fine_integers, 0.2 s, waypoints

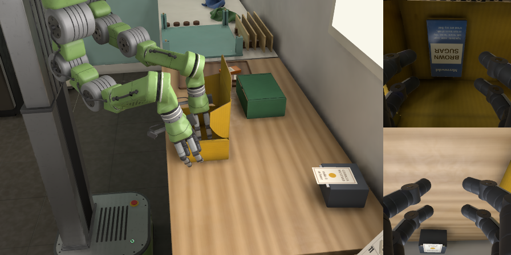R 425 -481 1000, 34 1 -94, -1 100 0, 35, tips 18 -25 146, 18 26 147, -18 25 146, -18 -26 147. L 477 -257 938, 12 -2 -99, 0 100 -2, 70, tips 18 43 147, 18 -43 147, -18 -43 147, -18 43 147. Base. Camera 364 -1416 1711, 5 84 -55, 100 -9 -3
42543,-48105,99969,-87,27904,73,3501,1833,-2549,14636,1842,2552,14665,-1842,2524,14634,-1842,-2559,14674,47736,-25682,93840,-5,30225,-231,7014,1826,4334,14668,1842,-4280,14655,-1842,-4269,14711,-1842,4297,14671,0,0,0

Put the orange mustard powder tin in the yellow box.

42521,-48110,99975,-84,27894,61,3541,1833,-2572,14642,1842,2594,14621,-1842,2559,14642,-1842,-2560,14598,46138,-23363,97213,-71,30288,-103,7072,1826,4386,14668,1842,-4327,14655,-1842,-4315,14711,-1842,4348,14671,4,8,2
